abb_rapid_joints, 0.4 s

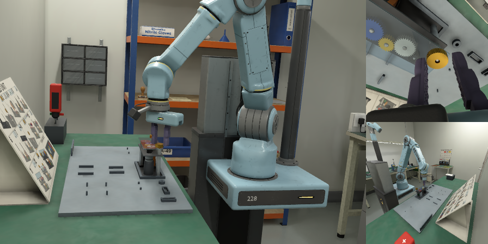R joints 39 18 -48 132 10 44 107, 123 -341 121, -1 0 -100, 65 76 0, 29. Torso joints 498. Base. Camera 1244 -527 383, -96 23 -18, 22 97 6
MoveAbsJ [38.7,18.3,-47.8,131.8,10.3,44.1,106.8], vmax, fine, tool0;
g_MoveTo 28.6;
Set_torso [498.4];
Set_base [0.0,0.0,0.0];

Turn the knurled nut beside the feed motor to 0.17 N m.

MoveAbsJ [28.9,11.7,-53.2,125.8,-2.6,56.0,116.0], vmax, fine, tool0;
g_MoveTo 39.5;
Set_base [-0.2,-0.1,0.0];
